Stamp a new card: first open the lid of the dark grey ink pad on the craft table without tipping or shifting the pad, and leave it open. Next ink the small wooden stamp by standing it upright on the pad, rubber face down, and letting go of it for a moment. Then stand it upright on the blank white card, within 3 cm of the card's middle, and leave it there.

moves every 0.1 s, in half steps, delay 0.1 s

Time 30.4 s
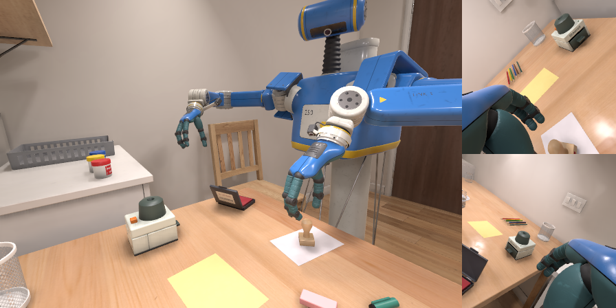C513 R470534446520593468447483417084t515497625i521596625m504596625e494497562 L539553360500600500584500555052t515487624i521420625m504420625e641505350

L530418521
L534420521
L530436519
L523454517
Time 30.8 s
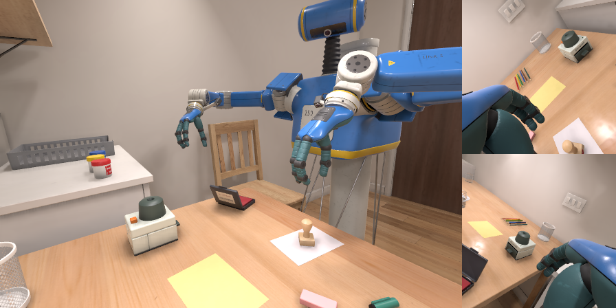C513 R470534446520593468447483417084t515497625i521596625m504596625e494497562 L545537363500600500584500555052t515487624i521420625m504420625e646491352

L513474510
hold
hold
hold
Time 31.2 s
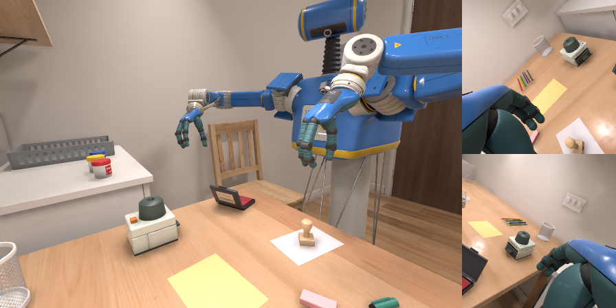C513 R470534446520593468447483417084t515497625i521596625m504596625e494497562 L547531365500600500584500555052t515487624i521420625m504420625e649485354

hold
hold
hold
hold
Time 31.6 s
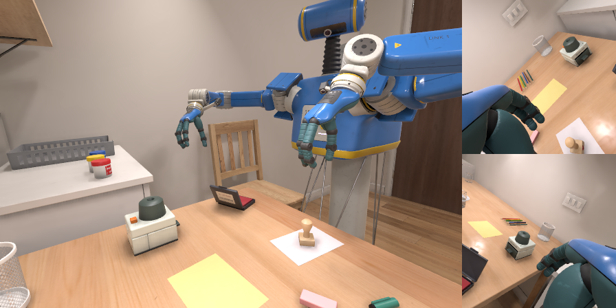C513 R470534446520593468447483417084t515497625i521596625m504596625e494497562 L547531365500600500584500555052t515487624i521420625m504420625e649486354

hold
hold
hold
hold
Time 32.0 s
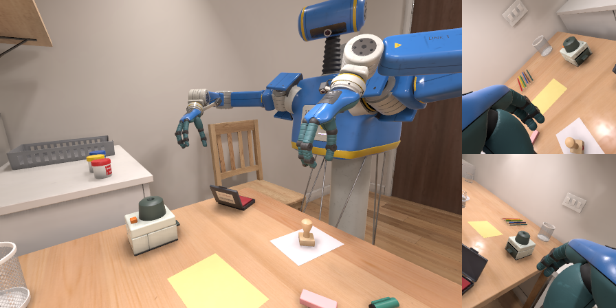C513 R470534446520593468447483417084t515497625i521596625m504596625e494497562 L547531365500600500584500555052t515487624i521420625m504420625e649486354

done
